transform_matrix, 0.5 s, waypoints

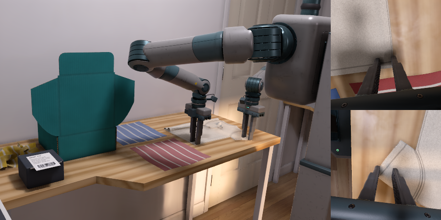R 328 -147 14, 0 0 -100, 100 -9 0, 29. L 431 119 14, 0 0 -100, -100 8 0, 26. Base. Camera -497 1156 547, 71 -65 -27, -66 -75 6
right matrix: 0.086 0.996 0.000 0.328 0.996 -0.086 -0.003 -0.147 -0.003 0.000 -1.000 0.014; gripper: 0.029
left matrix: -0.083 -0.997 0.000 0.431 -0.997 0.083 -0.001 0.119 0.001 0.000 -1.000 0.014; gripper: 0.026
base: 0.000 0.000 0.000

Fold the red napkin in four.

right matrix: 0.085 0.996 -0.002 0.334 0.996 -0.085 -0.001 -0.147 -0.001 -0.002 -1.000 0.012; gripper: 0.018
left matrix: -0.083 -0.997 0.001 0.437 -0.997 0.083 -0.001 0.118 0.001 -0.001 -1.000 0.013; gripper: 0.014
